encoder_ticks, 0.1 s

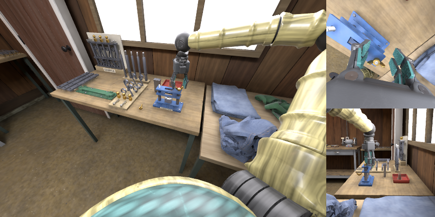R joints 148 53 37 111 -61 -79 56, 654 -344 164, 0 0 -100, -28 -96 0, 62. Torso joints 458. Base. Head -21 42. Camera 128 -31 512, 69 -27 -67, -37 -93 0
3737,2649,2467,3313,1357,1154,2685,62,458,0,0,2048,1804,2530

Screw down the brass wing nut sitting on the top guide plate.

3745,2678,2455,3296,1340,1135,2651,62,458,0,0,2048,1804,2530
